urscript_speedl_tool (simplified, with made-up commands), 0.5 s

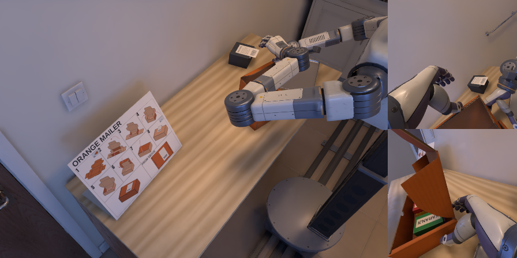R 370 1043 1096, -9 68 -73, -100 -4 9, 81, tips 15 -1 125, 21 94 126, 4 95 126, -12 96 122, -27 96 107. L 335 810 1067, -14 84 52, 36 53 -77, 59, tips 15 -10 124, 21 -84 125, 4 -84 125, -13 -84 121, -28 -86 109. Base. Camera 1103, 0 78 62, 100 0 0

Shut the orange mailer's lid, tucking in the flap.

right: speedl(in_tool([0.003, -0.003, 0.004, -0.02, 0.00, 0.01]), a=5)
right: rq_move(41)
right: set_thumb([0.000, 0.000, 0.000])
right: set_index([0.000, 0.000, 0.000])
right: set_middle([0.000, 0.000, 0.000])
right: set_ring([0.000, 0.000, 0.000])
right: set_little([0.000, 0.000, 0.000])
left: speedl(in_tool([0.022, 0.128, 0.002, -0.03, 0.00, 0.00]), a=5)
left: rq_move(99)
left: set_thumb([0.000, 0.000, 0.000])
left: set_index([0.000, 0.000, 0.000])
left: set_middle([0.000, 0.000, 0.000])
left: set_ring([0.000, 0.000, 0.000])
left: set_little([0.000, 0.000, 0.000])
set_base([0.000, 0.000, 0.000])
